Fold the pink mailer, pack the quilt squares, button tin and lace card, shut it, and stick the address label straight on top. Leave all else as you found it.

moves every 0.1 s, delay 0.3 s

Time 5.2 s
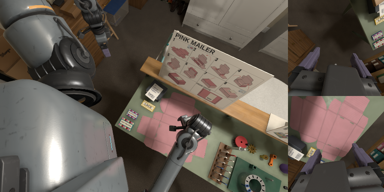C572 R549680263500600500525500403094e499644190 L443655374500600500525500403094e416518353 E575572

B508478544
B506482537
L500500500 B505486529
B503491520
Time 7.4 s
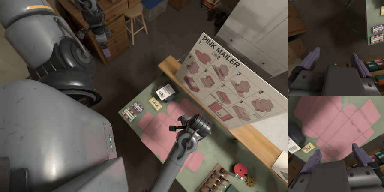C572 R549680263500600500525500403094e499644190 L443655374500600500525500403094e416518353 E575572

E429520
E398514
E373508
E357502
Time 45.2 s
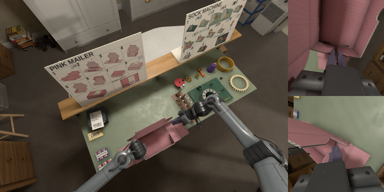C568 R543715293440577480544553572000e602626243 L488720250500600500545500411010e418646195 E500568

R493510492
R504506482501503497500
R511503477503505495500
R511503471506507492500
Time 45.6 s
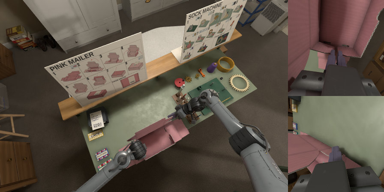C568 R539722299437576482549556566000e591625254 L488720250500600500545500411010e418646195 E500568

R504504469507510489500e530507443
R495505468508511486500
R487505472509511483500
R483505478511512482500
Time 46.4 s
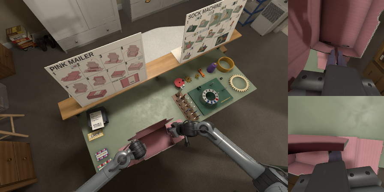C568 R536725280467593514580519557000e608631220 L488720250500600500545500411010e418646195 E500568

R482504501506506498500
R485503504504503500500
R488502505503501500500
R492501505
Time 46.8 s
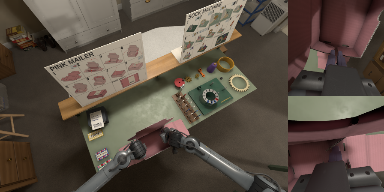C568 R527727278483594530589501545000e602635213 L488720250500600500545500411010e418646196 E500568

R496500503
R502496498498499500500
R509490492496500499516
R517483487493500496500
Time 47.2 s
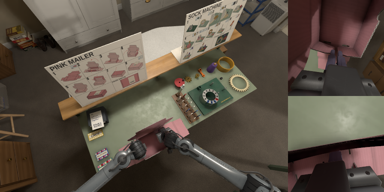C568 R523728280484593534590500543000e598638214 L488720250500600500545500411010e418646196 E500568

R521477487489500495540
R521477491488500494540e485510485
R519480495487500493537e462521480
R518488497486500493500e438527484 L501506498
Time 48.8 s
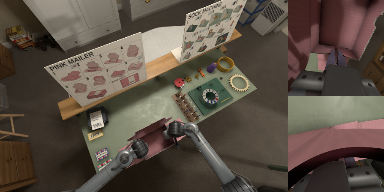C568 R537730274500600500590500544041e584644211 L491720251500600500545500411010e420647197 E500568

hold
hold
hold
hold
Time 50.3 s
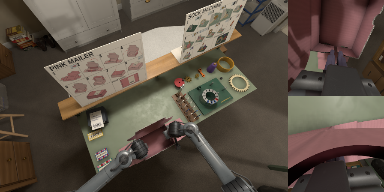C568 R538729274500600500590500544006e584644211 L490716250502600500547499412012e419646194 E500568

L481492486504476480487
L480493486504476480500e536464429
L478494486504475480500e530465446
L478495487503476479500e516472465
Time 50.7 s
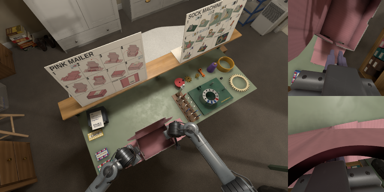C568 R537729274500600500590500544006e584644211 L484711245524597507567489427005e418640174 E500568

L479496486501478478500
R500499500499500502500 L481499486497480477500
R501498500498500504500 L482502487494482475500
R501497501498500505500 L482505490493484474500
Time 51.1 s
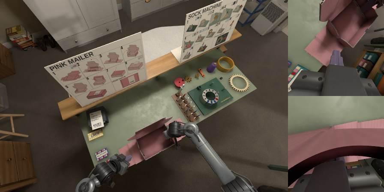C568 R538730274500600500590500544006e584644211 L474708238550583527583463458000e430624147 E500568

R501496501497500506500 L482507491492485473500
R501496500496500507500 L482507490491485473500
R501496500496500508500 L482507490491486473500
R501496501497500507500 L482507491491486472500
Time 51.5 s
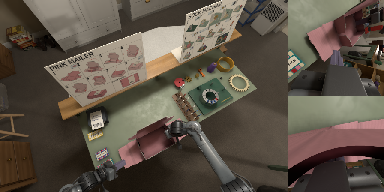C568 R538729274494600497590506543006e583644210 L466710233568565534572434482000e426624147 E500568

R501497501497500505500 L483507493492486474500e479512521
R500498500498500503500 L494513499495492485500e484511519
R500499500499500502500 L508518505
L524515512
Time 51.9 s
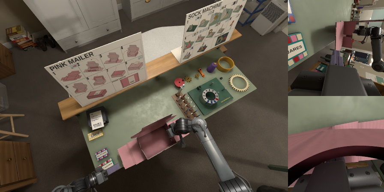C568 R538727274484598492589518543006e581645211 L458713229582538543539408506000e418628154 E500568

L532509515500500500500
L533505516
L531501516
L527496514
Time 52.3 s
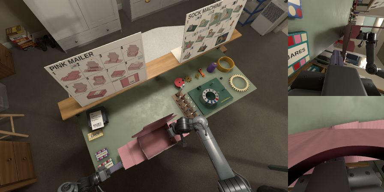C568 R539726274482598491588521543006e581645212 L464719232583532546531405511000e416633162 E500568

L522493511500500501500
R499502500501500499500 L513497506498500503500
R499503500502500496500 L505504502497500506500
R498504499503500493500 L500508500497499509500
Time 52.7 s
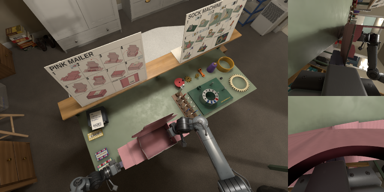C568 R539726274482598491588521543006e581645212 L478718239583533546531406511000e426636163 E500568

R498505499504500492500 L500509500496498511500
R499505498505500491500 L500509500494498514500
R499505499505500491500 L501508500492499516500
R499505499505500491500 L502504501491499518500
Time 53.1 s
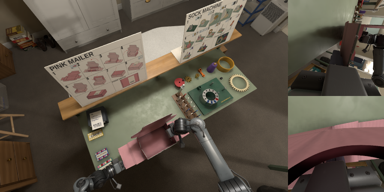C568 R538728274489599494589513543006e581645211 L479721239578543545541410515000e428635161 E500568

R499504500505500492500 L502499502490499520510
R500504499504500493500 L501490501488499522500
R499505499503500495500 L498483502486499524535
R500505499501500498500 L498482502488500521500
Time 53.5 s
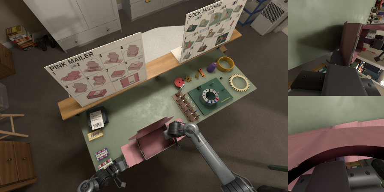C568 R537730274501600501590499544007e584644210 L480723239563567540562426526000e435631155 E500568

R501505500500500499500 L499484502491500516500
R501505499500500500500 L500485503492500514500
R501505500499500501500 L502486504492500513525e475513510
R502505500499500502500 L503488503493500512500e455524523
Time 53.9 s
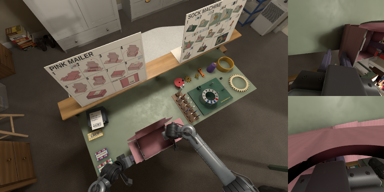C568 R537730274505600503590494544007e585644211 L479716240535590524582458539035e446624149 E500568

R501505500499500502500 L503490502494500512500e448532539
R501505500498500502500 L506491503495500511500e446537560
R501505500498500502500 L501494501496500510500e452532568
L496498500497500507500e472518544
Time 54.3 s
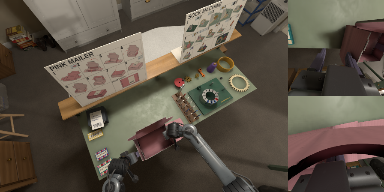C568 R537730274502600502590497544007e585644211 L480711241520597515587476542060e437630153 E500568

Le492505515
L499501500
hold
hold
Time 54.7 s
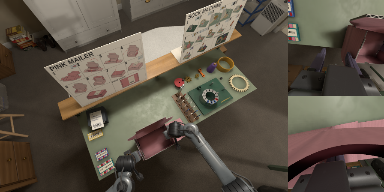C568 R537730274500600500590500544006e584644210 L481709241509599510589488544060e419642177 E500568

hold
hold
L498500501
hold
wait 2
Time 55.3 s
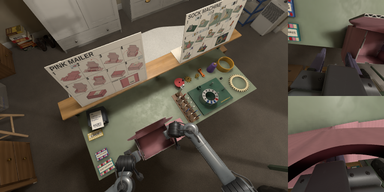C568 R537730274500600500590500544006e584644211 L481709241508599510589488543060e418642177 E500568

L509496508502500499508
L519494516503500498500
R501505499 L522501516506500495500
L518510512509499492507
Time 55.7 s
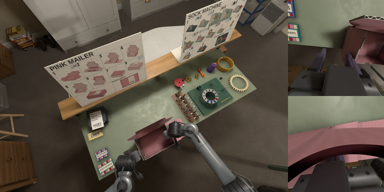C568 R537730274500600500590500544006e584644211 L481709242508599510589488543060e419642179 E500568

L516517506510499490500
L516520506510499490495
L516522505508498493500
L514521504505498498495
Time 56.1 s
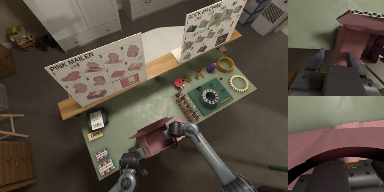C568 R537730274499600500590500544006e584644211 L489710248515597518588478542067e428640171 E500568

L508518502500499506500
L501515500495500513491
L498512498492500516500
L496510497491500516490
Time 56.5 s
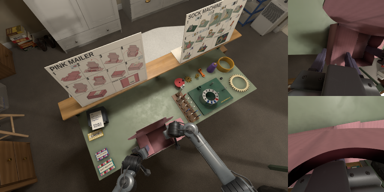C568 R537730274500600500590500544006e584644211 L496720251522593529585467541057e438638166 E500568

L495509496492500515500
L495508496493500514497
L494508496494500512500
L494508496495500509500
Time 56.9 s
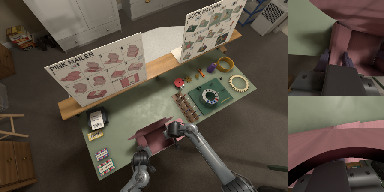C568 R537730274500600500590500544006e584644211 L495725250501598519590491543038e444644181 E500568

L494507496496500508500
L495504497497500507490
L494503497
L493504496498500502490
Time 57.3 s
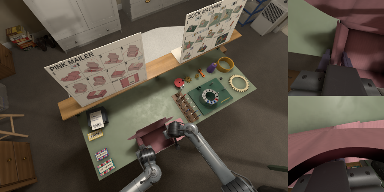C568 R537730274500600500590500544006e584644211 L493728249485598512590509543036e450646191 E500568

L492503495498500502490
L493503495499500503490
L495504496499500503490
L496504497498500503490
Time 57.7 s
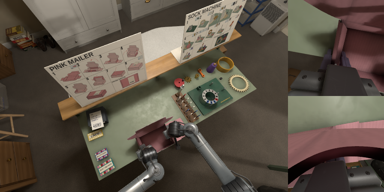C568 R537730274500600500590500544006e584644211 L492728249483598510589511543024e449646191 E500568

hold
L498504498499500502500
L498505498
L498507498
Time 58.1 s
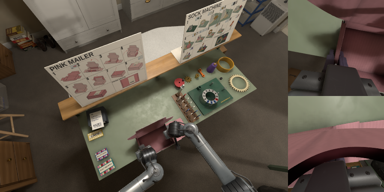C568 R537730274500600500590500544006e584644211 L491728249482598510589512543016e449646191 E500568

L497509498
L497510498
L497512498
L497512498
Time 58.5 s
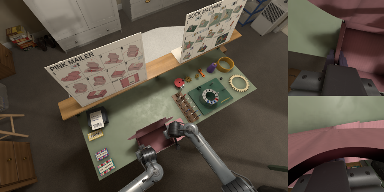C568 R537730274500600501590500544006e584644211 L491728249482598511589511543015e449646191 E500568

hold
hold
L498510498
hold
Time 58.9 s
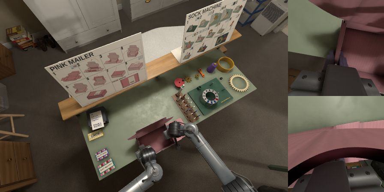C568 R537730274500600501590500544006e584644211 L491729249483598511590511543016e449646191 E500568

R500500499500500500500
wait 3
R501500499500500500523 L498508498
R501497499500500500527
R501481497499500500500
R503464496500500501540
R509461495504500502540 L497507498
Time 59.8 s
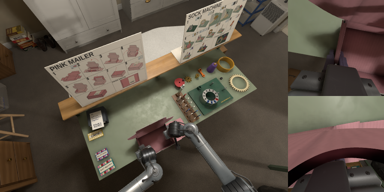C568 R537730274500600501590500544006e584644211 L491729249483598511590511543016e449646191 E500568

R517470493507501504540
R523486491510501505534e542482469
R527497491513500507500e561469467
R529501490515500508509e563460467
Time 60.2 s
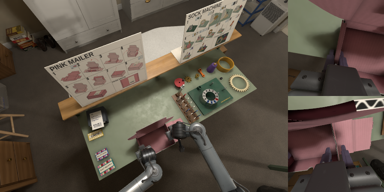C568 R540716272498600505590499544039e580645203 L492729249483598511590510543015e449646190 E500568

R532505490518501509500e553455464
R535509490520501510500e539456464
R537516492522500510500e524466469
R537524496523500510500e508482476
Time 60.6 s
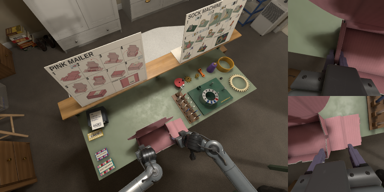C568 R552715268488596525590500543069e603633189 L492729249483598511590511543016e449646190 E500568

R533532499522500510500
R529538501521500509500
R519538504517501507500
R509534508511501505500
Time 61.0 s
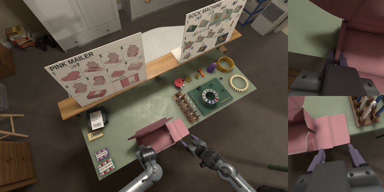C568 R567723265474581553590501543069e613620176 L492729249483598511590511543016e449646190 E500568

R499523516505500502500
R493511521
R493502516
R496496507500500500500
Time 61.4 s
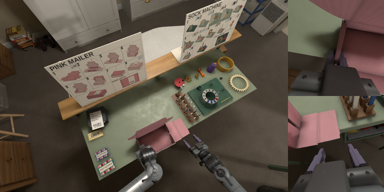C568 R573739270467564569590500543069e603630180 L492729249483598511590511543016e449646190 E500568

R500492502
R503489502
R504485501498499501500
R503481502496498503500
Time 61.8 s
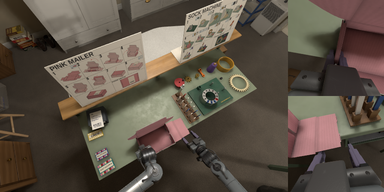C568 R571739274467564569590500543069e602632183 L492729249483598511590511543016e449646190 E500568

R501475503495497506500
R497469501494495509500
R491466498493494512500
R483466495492493514500
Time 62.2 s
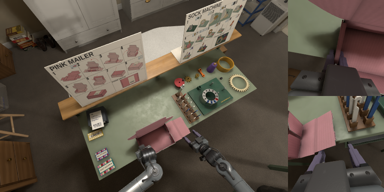C568 R572730275462566565589507545070e610626181 L492729249483598511589511544016e449646190 E500568

R475472493491493514500
R471479492491494512500
R469486499492496505500
R469491510492498496500
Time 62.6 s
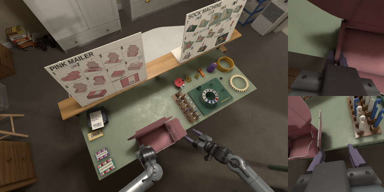C568 R567717273447565554582525551069e617619183 L492729249483598511589511544016e449646190 E500568

R472493520494500490500
R477493525496502486500
R486495517498502489500
hold
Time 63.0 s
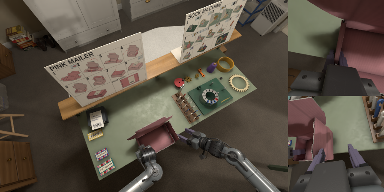C568 R554711275443570543580533551069e619619187 L492729249483598511589511544016e449646190 E500568

R500501500
hold
hold
hold
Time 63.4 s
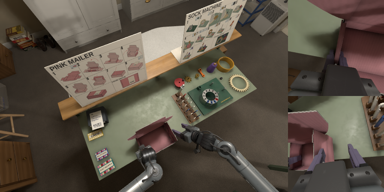C568 R549710281453578542584524548069e616624192 L492729249483598511589511544016e449646190 E500568

R487492499501504497500
R475486499501506495500
R473495498500505502500
R477507498499503510497
R480517496498501514500
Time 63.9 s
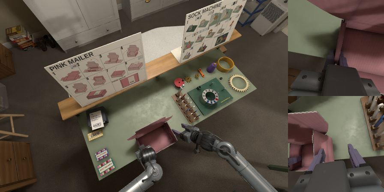C568 R546708281457579544586521546069e613626190 L492729249483598511589511544016e449646190 E500568

R481521497498501514493
R482522498501502507500
R484520499505502500487
R490517501508502493500
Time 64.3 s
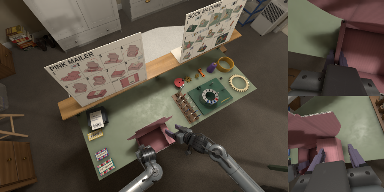C568 R538710280450574545585532542069e609629189 L492729249483598511589511544016e449646190 E500568

R496514504511502487490
R499511504511501485500
R501510503510501485491
R503508503508501486500
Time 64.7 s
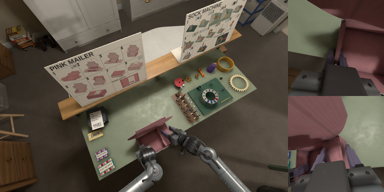C568 R531719280449570550585532542056e601634188 L492729249483598511589511544016e449646190 E500568

R503508502506500487496
R505508502505500489497
R504508502505500491500
R505507502504500492500
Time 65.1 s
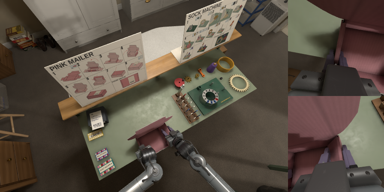C568 R531723282465571562590506544038e595637184 L492729249483598511589511544016e449646190 E500568

R505504502503501494490
R505501502
R506500503500501498483
R507499503
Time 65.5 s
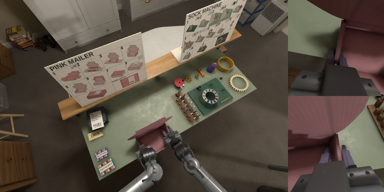C568 R533726283475570567589490545036e591639184 L492729249483598511589511544016e449646190 E500568

R506499503501500499473
hold
hold
R500503501
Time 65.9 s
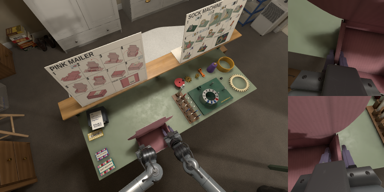C568 R533726283477570567589487544032e591639184 L492729249483598511589511544016e450646191 E500568

R500505501
R500507501
R500510501
R500512501
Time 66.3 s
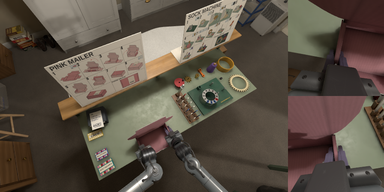C568 R535725283476570567589488545015e592638184 L492729249483598511589511544016e449646191 E500568

R500512500
R500512500
R500512500
R500512500500501497500
